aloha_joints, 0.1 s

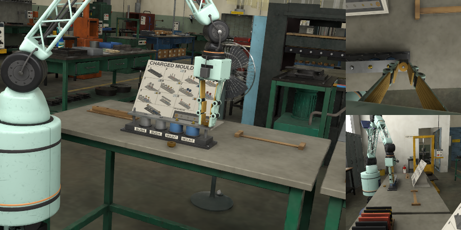R joints 55 30 114 0 36 135, 424 -554 106, 0 0 -100, -17 -99 0, 32. Torso joints 83. Base. Camera -1044 -1097 481, 88 42 -23, 44 -89 8
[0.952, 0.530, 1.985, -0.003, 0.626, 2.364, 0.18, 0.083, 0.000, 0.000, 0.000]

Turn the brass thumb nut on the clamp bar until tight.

[0.952, 0.530, 1.985, -0.003, 0.627, 2.534, 0.25, 0.083, 0.000, 0.000, 0.000]
